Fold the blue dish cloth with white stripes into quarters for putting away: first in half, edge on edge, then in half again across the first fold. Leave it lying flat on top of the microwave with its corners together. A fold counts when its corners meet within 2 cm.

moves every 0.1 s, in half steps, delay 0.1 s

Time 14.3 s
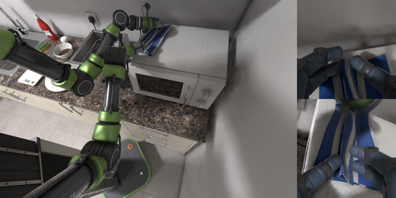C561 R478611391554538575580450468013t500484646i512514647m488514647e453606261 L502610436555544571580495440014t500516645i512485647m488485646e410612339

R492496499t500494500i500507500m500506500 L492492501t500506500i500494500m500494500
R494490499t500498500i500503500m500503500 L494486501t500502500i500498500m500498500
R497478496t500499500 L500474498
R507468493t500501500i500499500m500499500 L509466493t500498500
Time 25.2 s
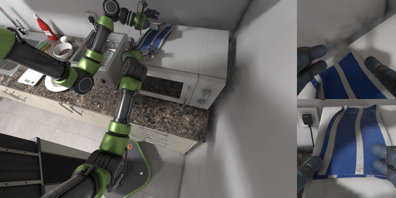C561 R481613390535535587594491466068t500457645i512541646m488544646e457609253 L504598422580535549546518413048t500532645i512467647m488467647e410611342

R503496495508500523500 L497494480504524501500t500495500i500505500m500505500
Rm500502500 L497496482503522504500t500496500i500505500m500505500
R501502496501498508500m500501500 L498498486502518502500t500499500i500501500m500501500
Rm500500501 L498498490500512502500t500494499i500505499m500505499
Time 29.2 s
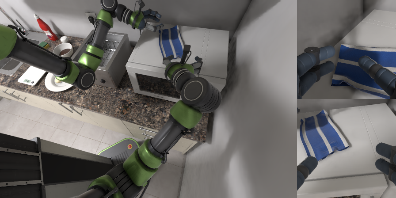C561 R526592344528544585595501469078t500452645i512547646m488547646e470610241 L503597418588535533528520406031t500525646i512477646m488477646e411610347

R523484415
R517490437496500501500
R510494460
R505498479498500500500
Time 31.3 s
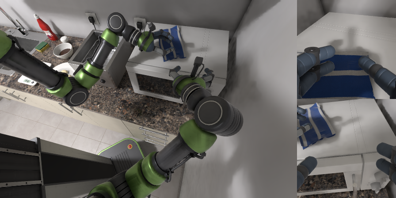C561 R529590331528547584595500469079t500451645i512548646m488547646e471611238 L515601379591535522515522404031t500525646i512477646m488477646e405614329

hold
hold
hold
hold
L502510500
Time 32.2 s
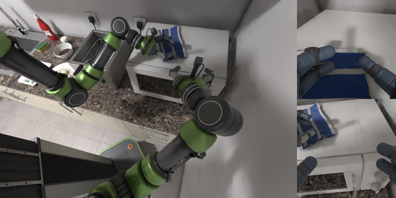C561 R529590331528547584595500469079t500451645i512548646m488547646e471611238 L517607379591535521514522403031t500525646i512477646m488477646e405614328

L502546500
L500538498
L498528498
L497520496
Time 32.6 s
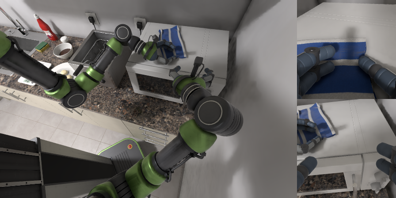C561 R529590331528547584595500469079t500451645i512548646m488547646e471611238 L518613379591535521514522403030t500524645i512477646m488477646e404614327

hold
hold
Lt500503501m500501501
Lt500504501
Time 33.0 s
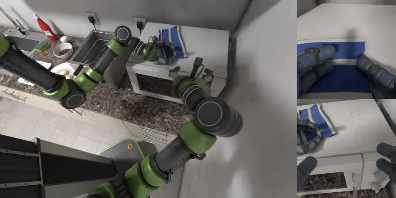C561 R529590331528547584595500469079t500451645i512548646m488547646e471611238 L518613378592534521515522403029t500522645i512477646m488475646e404614327

Lm500502501
Lt500505501m500502500
L498518500
L498520502501500504500t500499500i500501500m500503499
L497520505505500505500t500493498i500505499m500507498
L497520507509500505500t500487496i500510498m500511497
L497518509513500506500t500487495i500511497m500514496
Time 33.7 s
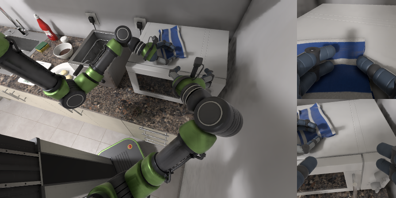C561 R529590331528547584595500469079t500451645i512548646m488547646e471611238 L518613379592533522515523404026t500520644i512478646m488476646e404614327

L495518509511500506500t500490496i500509497m500514496
L495516507507500505500t500494498i500507498m500513497
L493514507m500512497
L493514507t500497500i500503500
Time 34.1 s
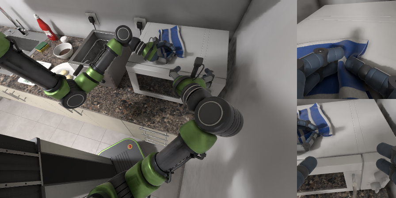C561 R529590331528547584595500469079t500451645i512548646m488547646e471611238 L518613380591533524514531406002t500506639i512490643m488483645e404614327

L493512507i500503500m500511498
L493508507497498505500t500497500
L493504507t500497500i500503500m500510498
L495500507i500503499m500510497
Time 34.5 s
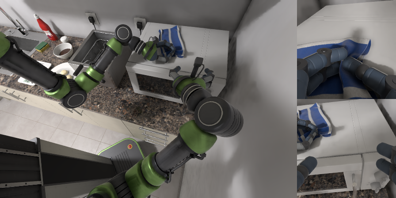C561 R529590331528547584595500469079t500451645i512548646m488547646e471611238 L517613381591533525514532406000t500503640i512493643m488488645e404614328

L495498505t500497499i500504499m500509497
L495496505498500500500t500496499i500504499m500509498
L495496505
Li500504499
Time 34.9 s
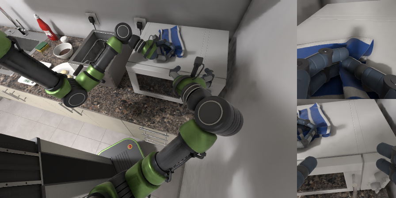C561 R529590331527547584595500469079t500451645i512548646m488547646e471611238 L517612383591534525514531406000t500503640i512494643m488491645e405614328

L496494503t500494498i500505499m500508497
L498488502498500500500m500509497
L497474509494498501500
L497458517490498503500t500493497i500505498m500510496
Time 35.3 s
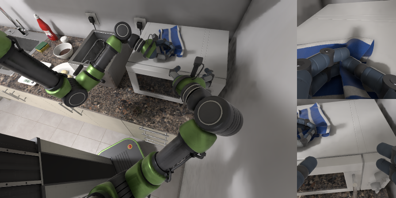C561 R529590331527547584595500469079t500451645i512548646m488547646e471611238 L517612383591534524514530406000t500503641i512495644m488491645e405614328

L496446525488498504500
L495440533486498504500t500492497i500505498
L494442541486498504500
L493446548486498504500
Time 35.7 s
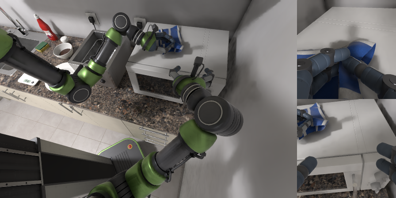C561 R529590331528547584595500469079t500451645i512548646m488547646e471611238 L517604387590537523514525404000t500503642i512496644m488492646e409613333

L492456554486498504500i500506497m500511495
L490464556486498504500t500492496
L492474552488498504500
L494484541490498502500
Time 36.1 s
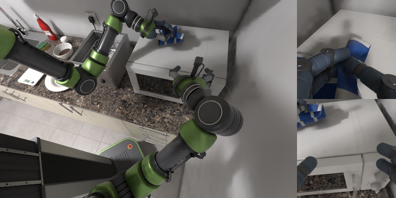C561 R529590331527547584595500469079t500451645i512548646m488547646e471611238 L516597396588542521515518403000t500503642i512496644m488491646e415610342

L496492525
hold
hold
L498498498
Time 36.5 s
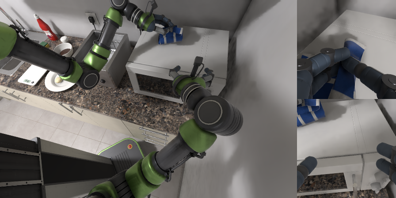C561 R529590331527547584595500469079t500451645i512548646m488547646e471611238 L515595401588543520515513402000t500503642i512496644m488491646e417608347

hold
hold
hold
hold
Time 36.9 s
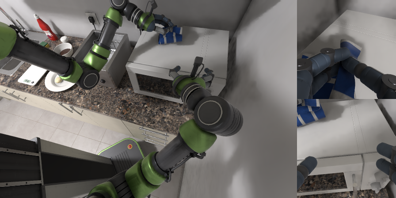C561 R529590331528547584595500469079t500451645i512548646m488547646e471611238 L515595401588543520516513402000t500503642i512496644m488491646e417608347

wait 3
L499498504498500500500
L496498515496500501500
L495500531494500499500
L493504546492500499500
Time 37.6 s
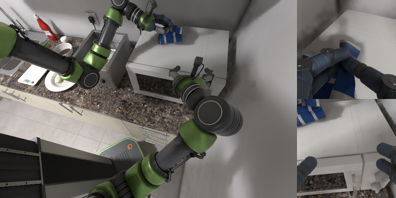C561 R529590331528547584595500469079t500451645i512548646m488547646e471611238 L515595403588544519516512402000t500503642i512496644m488491646e417608348

L492514554488500498500
L490522554488500498500
L491534550486498498500
L493542546488498498500
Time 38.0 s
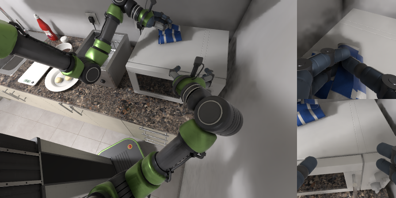C561 R529590331528547584595500469079t500451645i512548646m488547646e471611238 L514598412588544516515505401000t500503642i512496644m488491646e418606354

L494548537488498498500
L495548531488500498500
L495540521490500498500
L496528515
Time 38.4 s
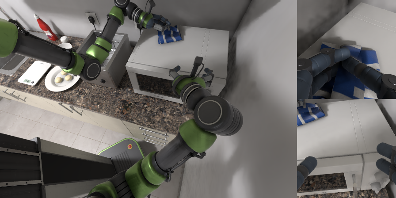C561 R529590331528547584595500469079t500451645i512548646m488547646e471611238 L513606419589544513516498401000t500503642i512496644m488491646e418604357

L497516509t500496498i500503499m500508497
L495506509t500505501i500496501m500500499
L497500507t500513504i500490503m500494501
L497498507m500494501
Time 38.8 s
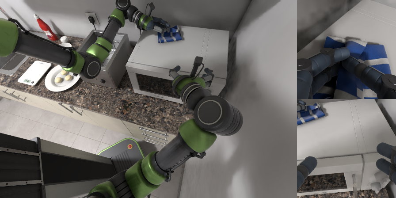C561 R529590331528547584595500469079t500451645i512548646m488547646e471611238 L513609421589544513516496401000t500505642i512494645m488491646e418604358

L497498507t500513502i500490501m500491501
L497496507t500505500i500495500m500496500
L497492507t500506500i500493500m500493500
L497488505t500502500i500497500m500497500
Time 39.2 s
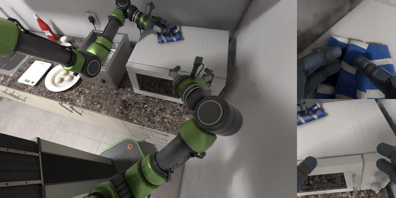C561 R529590331528547584595500469079t500451645i512548646m488547646e471611238 L513609422589544513516496401018t500518645i512484646m488484646e418603359

L496482501
L497478494t500497500i500502500m500503500
L498474488t500496499i500503499m500503499
L501472480t500497500i500503500m500503500
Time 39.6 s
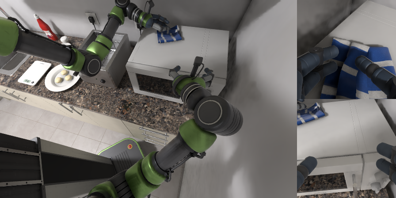C561 R529590331528547584595500469079t500451645i512548646m488547646e471611238 L512606423589544513516496401020t500519645i512482646m488482646e419603360

L509478466508500499500t500496499i500503499m500503499
L517486455518500499500t500500501i500501501m500501501
L522494448530500497500t500496499i500503499m500503499
L524500448538502498500t500501501i500499501m500499501
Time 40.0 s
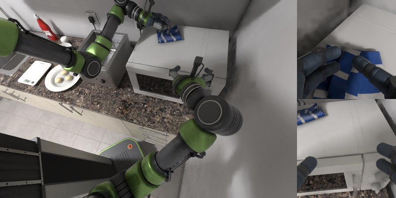C561 R529590331528547584595500469079t500451645i512548646m488547646e471611238 L514603419589543514516499401014t500516645i512485646m488485646e418604357

L523502450542502498500m500499500
L521504454540502498500
L517504463534500497500
L512504472526500498500t500501500
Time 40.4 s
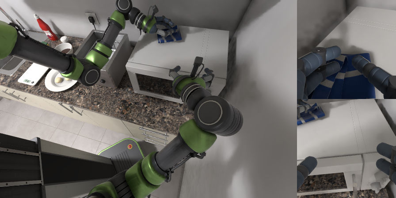C561 R529590331528547584595500469079t500451645i512548646m488547646e471611238 L518603411590538523516521403015t500516646i512484647m488484646e417608349

hold
hold
hold
hold
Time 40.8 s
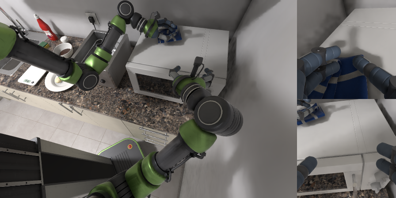C561 R529590331528547584595500469079t500451645i512548646m488547646e471611238 L519604408590534527516531406016t500517646i512484647m488484646e416609345

L491504495504504499500t500498499i500502499m500501500
L485508492508506501500t500493497i500506498m500505498
L478514491510506500500t500497499i500502499m500501499
L478514491510506500500t500494498i500505499m500505499
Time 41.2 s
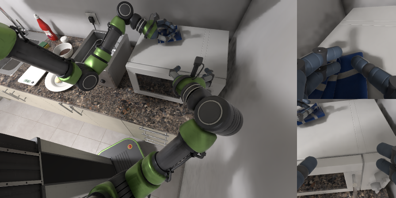C561 R529590331527547584595500469079t500451645i512548646m488547646e471611238 L518605407591534526514534407010t500513644i512487646m488486645e416609345

L485516494508504501500t500490496i500508497m500508498
L491520495t500488495i500509497m500509497
L495520497t500506503i500496502m500497502
L498520498
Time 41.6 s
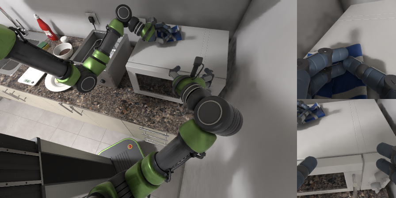C561 R529590331528547584595500469079t500451645i512548646m488547646e471611238 L516609407591533525512538408000t500505641i512493644m488493644e413610343

L498520498
L500520498
L498520498
L499518496
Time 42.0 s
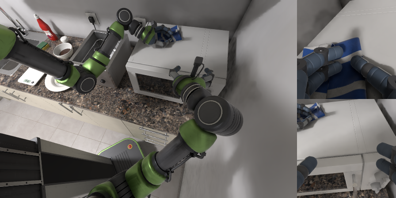C561 R529590331527547584595500469079t500451645i512548646m488547646e471611238 L516612407591533525512538408010t500514645i512487647m488487647e413610342

L497514496
hold
hold
L498512500t500503501
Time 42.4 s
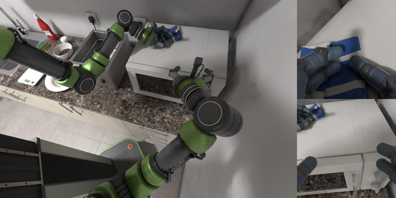C561 R529590331528547584595500469079t500451645i512548646m488547646e471611238 L516613407591532525512538408009t500512645i512487647m488486647e413610342

Lt500504501
hold
L498512502496500501500t500508502i500497500m500498499
L497512505490500500500t500509502
L497512507486500500500t500513502i500495500m500495500
L495512509484500500500t500514502m500494500
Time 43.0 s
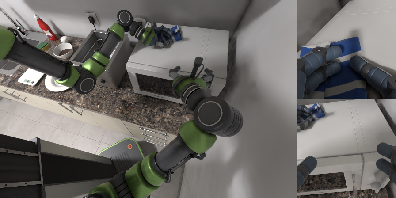C561 R529590331528547584595500469079t500451645i512548646m488547646e471611238 L516613407592532524512535407012t500514644i512484647m488485646e413610342

L497512509486500500500t500516502i500495500m500492500
L497512507486500500500t500516502m500493500
L497514505488500502500t500518501i500495500m500492500
L497514505488500502500t500518502i500496500m500497501
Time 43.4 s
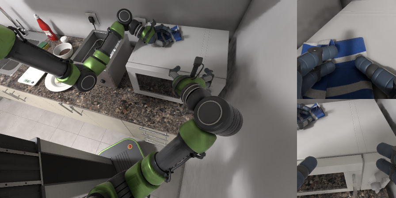C561 R529590331528547584595500469079t500451645i512548646m488547646e471611238 L516612409592532522513527405028t500522644i512479647m488476646e414610345

L497514505490500502500t500519501i500494500m500497500
L497514505492500503500t500518501i500496500m500499500
L497514505492500503500t500520501i500495500m500496500
L498516502t500518501
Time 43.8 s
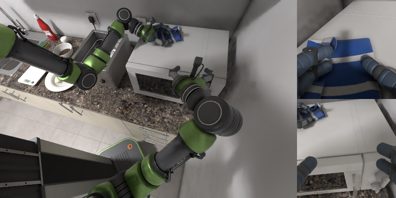C561 R529590331528547584595500469079t500451645i512548646m488547646e471611238 L515612411592533520513522403041t500531644i512473647m488473646e414609347

L498516502494502503500t500518501i500495500m500495500
L498516502496502503500t500516501
L498516502496500503500t500517500i500494500m500494500
L499516504496500503500i500496500m500494500
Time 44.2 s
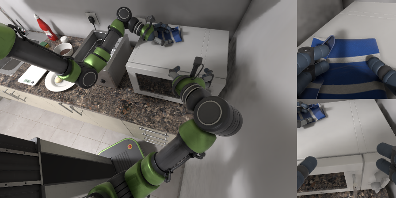C561 R529590331528547584595500469079t500451645i512548646m488547646e471611238 L515612412593533518513518403052t500538645i512469647m488469646e415608348

L499516504t500517500i500494500m500491501
L499516504499500504500i500496500m500494500
L498516502499500504500t500515500i500495500m500494500
L500516502i500496500
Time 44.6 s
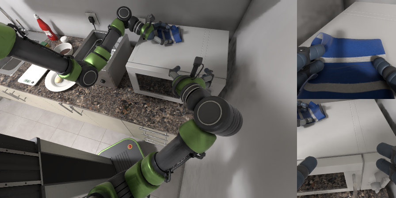C561 R529590331528547584595500469079t500451645i512548646m488547646e471611238 L515612413593533518513515402067t500546645i512463647m488461647e415608350

L500516502t500514499i500494500m500493500
L500516502501500504500t500512499i500496500m500493500
L498516502t500513499i500495500m500490500
L498516502i500496500m500491500
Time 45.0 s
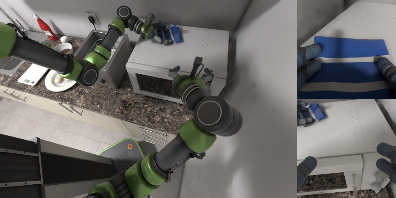C561 R529590331528547584595500469079t500451645i512548646m488547646e471611238 L515612414593534517513513402076t500550645i512457647m488458646e416607351

L499516504501502504500t500513498i500494499m500488499
L499516504i500496500m500488499
L499516504t500513498i500495500m500488499
L499514504503500504500i500496500m500497500
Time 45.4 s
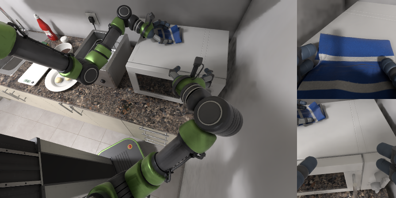C561 R529590331528547584595500469079t500451645i512548646m488547646e471611238 L515612416593534516513512402089t500556645i512452647m488446646e416607352

L498510502503500504500t500509499m500503501
L498504498t500497501i500503500m500505501
L499496496t500487501i500508500m500509501
L499486496t500479501i500513500m500512501
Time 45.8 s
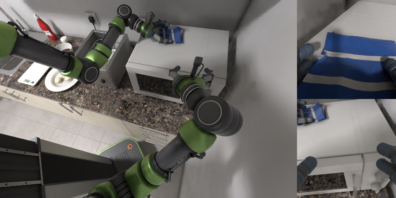C561 R529590331528547584595500469079t500451645i512548646m488547646e471611238 L515612417593534516513511401092t500558645i512451647m488447647e416607353

L500472498504500501500t500479500i500513500m500512500
L498456498502500500500i500510499m500510499
L492452501500500500500t500506500i500493500m500498499
L483458507498500502500t500515500i500485500m500490500
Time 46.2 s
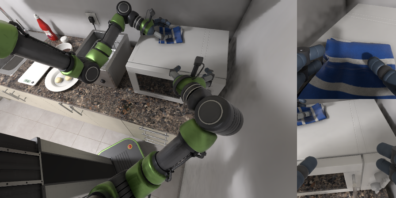C561 R529590331527547584595500469079t500451645i512548646m488547646e471611238 L515608417592535516513512402057t500537645i512465646m488460646e417606353

L478468514499500506500
L474474518499500506500
L474476518499500506500
L472476518499498506500
